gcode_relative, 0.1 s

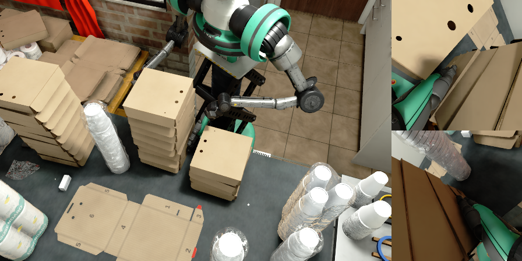R 402 10 109, -16 94 -30, 75 -8 -65, 31, tips 56 104 74, 27 145 95, 4 155 100, -18 146 96, -40 123 85. L 369 93 120, 54 -80 -26, -33 -49 81, 31, tips 55 -104 74, 27 -144 96, 4 -155 100, -18 -145 97, -40 -121 87. Base. Camera 818 673 1192, -38 -41 -83, -72 70 -2

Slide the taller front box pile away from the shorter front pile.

T1 G91 G1 X0.0 Y0.0 Z0.0 A0.0 B0.0 C0.0 S15.4
T1 M100 (middle) 0.1 -1.4 0.6
T2 G91 G1 X0.0 Y0.0 Z0.0 A0.0 B0.0 C0.0 S28.2
T2 M100 (index) -0.1 -0.5 -0.9
